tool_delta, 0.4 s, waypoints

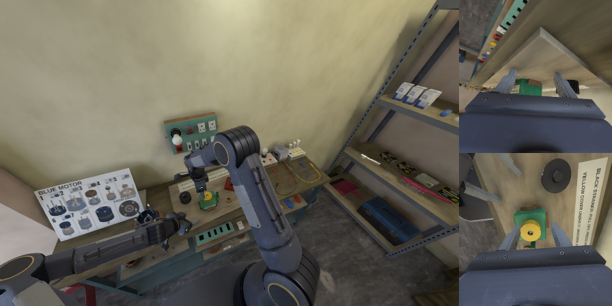R -145 674 450, 0 100 -1, -37 1 93, 63. L -197 761 355, 33 73 60, -88 0 48, 76. Base. Camera 1498, 0 67 74, 100 0 0

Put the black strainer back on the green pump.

R578547523500500483479 L500500501
